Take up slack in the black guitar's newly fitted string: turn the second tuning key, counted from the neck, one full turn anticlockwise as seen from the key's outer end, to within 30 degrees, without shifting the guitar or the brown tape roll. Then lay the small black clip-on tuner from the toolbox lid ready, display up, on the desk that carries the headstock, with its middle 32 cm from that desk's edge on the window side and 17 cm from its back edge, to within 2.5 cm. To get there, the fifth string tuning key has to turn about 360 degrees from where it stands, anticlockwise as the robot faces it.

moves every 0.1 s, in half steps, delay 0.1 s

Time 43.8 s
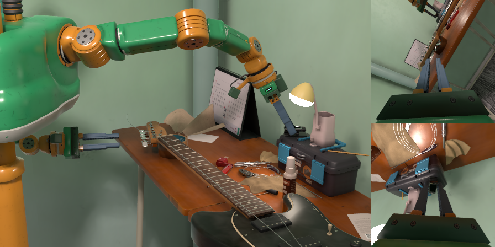C518 R569620593550587498505500600021e503549563 L455635624599500516509583445014e353606618

hold
R490486499500500498504
R478472500
R466468503500498500500
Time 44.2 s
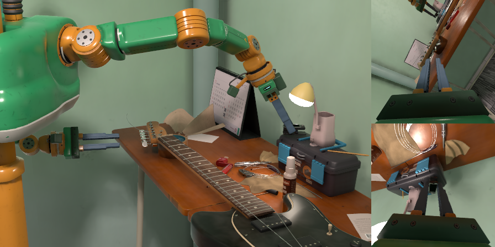C518 R567618594550586498504500600021e503549562 L455635625599500516509583445014e353606618

R461470508500494500500
R453478512500486500500
R446490521498476500500e495500470
R436502528498470500500e494488482
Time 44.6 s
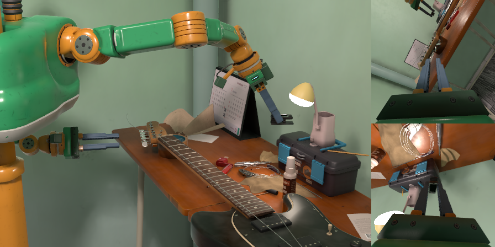C518 R558613598550586503496500600021e502548555 L455635624599500516509583445014e353606618

R429510535498468500500
R425520539500468502500
R424530541500466502500
R424540541500466502500
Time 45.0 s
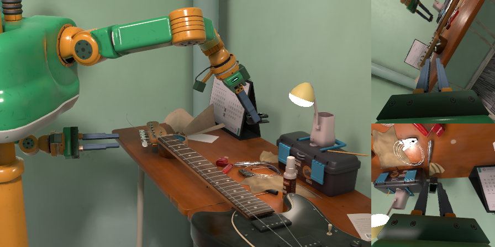C518 R543616606549586514472500596021e501546552 L455635624599500516509583445014e353606618

R426550541500466502500
R437556536500466502500
R448560529500470502500e497608490
R462560520500480502500e489608491
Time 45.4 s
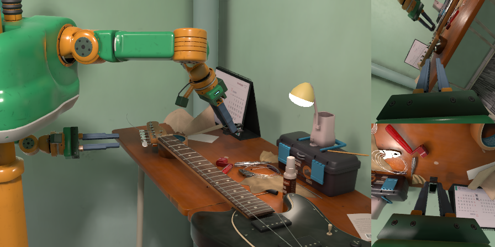C518 R528629616543587526447500585021e502563551 L455635625599500516509583445014e353606618

R471556515
R480548506500498500500
R488540503
R494530501
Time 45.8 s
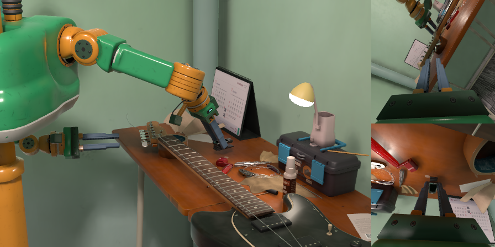C518 R523639618541587528443500582021e500575551 L455635624599500516509583445014e353606618

R496522500
R498510498
hold
hold
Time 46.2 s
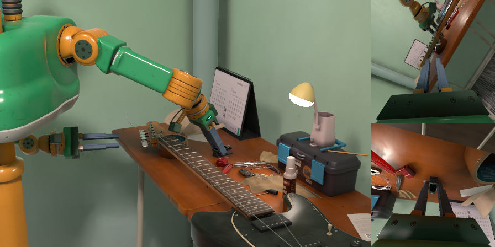C518 R523643619541587528443500582021e499579552 L455635624599500516509583445014e353606618

hold
hold
R500500498
hold
R500500500
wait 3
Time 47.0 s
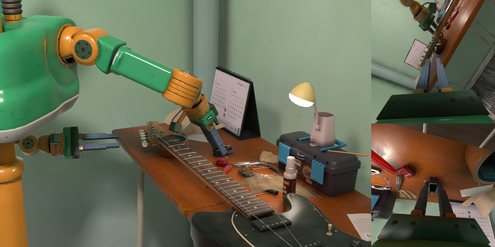C518 R523643619541587528443500582021e499579552 L455635624599500516509583445014e353606618

R500500498500500498519
hold
R498500498500500500500
hold
R498490500
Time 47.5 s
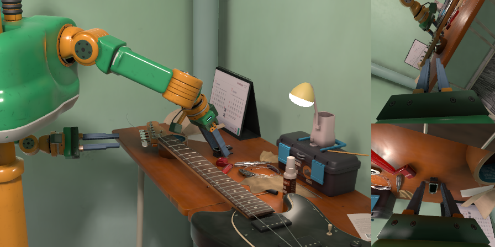C518 R523643619541587528443500582040e499579552 L455635624599500516509583445014e353606618

R498476500
R496462498498500502500
R496452498495500507500
R498450498491500513515
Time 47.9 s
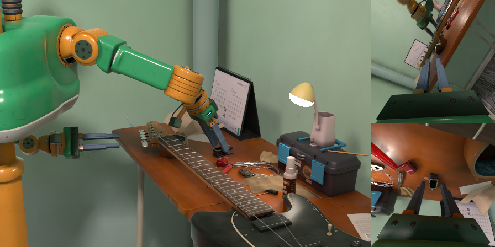C518 R523639619541587528443500582040e500576552 L455635624599500516509583445014e353606618

R500456498490500517500
R500464498488500519535
R498468498486500521500
R496468498488500519505
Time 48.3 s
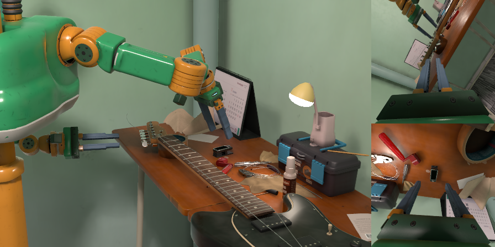C518 R524629618530593520443500582075e501573555 L455635624599500516509583445014e353606618

R496466498489500515500
R496474498493500509500
R498488498
hold
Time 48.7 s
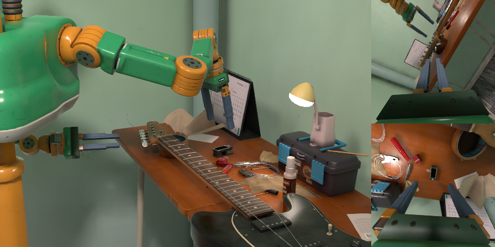C518 R523622619518598513443500582080e502574562 L455635625599500516509583445014e353606618

hold
hold
hold
hold
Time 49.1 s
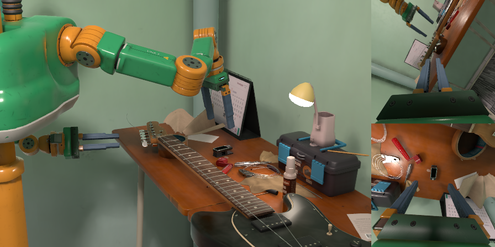C518 R523622619518598512443500582080e502574562 L455635624599500516509583445014e353606618

hold
hold
hold
hold
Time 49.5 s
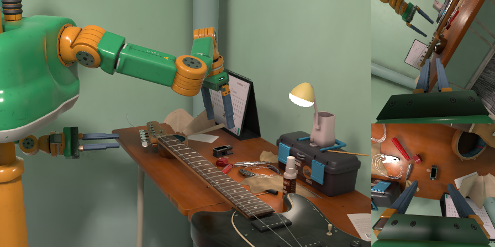C518 R523622619518598512443500582080e502574562 L455635624599500516509583445014e353606618

done
